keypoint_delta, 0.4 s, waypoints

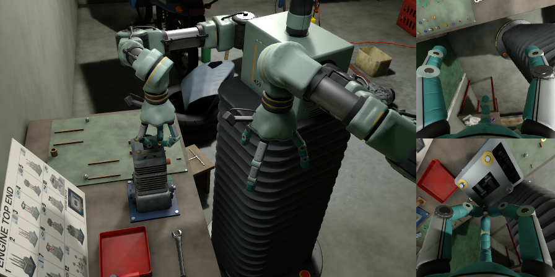R -111 722 854, 1 100 0, 84 -1 54, 11, tips 0 -14 132, 12 6 133, -11 6 133. L 145 585 639, 0 100 0, -51 0 86, 142, tips 0 82 147, 71 -41 147, -71 -41 147. Base. Camera 971, 2 63 77, 100 -3 0

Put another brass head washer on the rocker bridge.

R499508499507499505489499494t500504497i492496494m507496495 L501500500 B500500500
